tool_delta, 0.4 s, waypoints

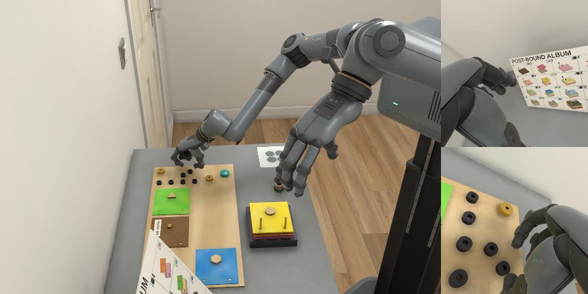R -134 979 1279, 1 100 -1, -92 1 39, 20, tips 17 21 108, 26 71 109, 6 44 75, -13 40 67. L 140 491 635, 0 100 0, 79 0 61, 96, tips 17 13 122, 29 -106 123, 6 -107 125, -18 -107 121. Base. Camera 1858, -2 58 82, 100 3 0

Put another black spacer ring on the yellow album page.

R500500521500500500492t500505500i500495500m500500499r500501500 L500500500 B500500500
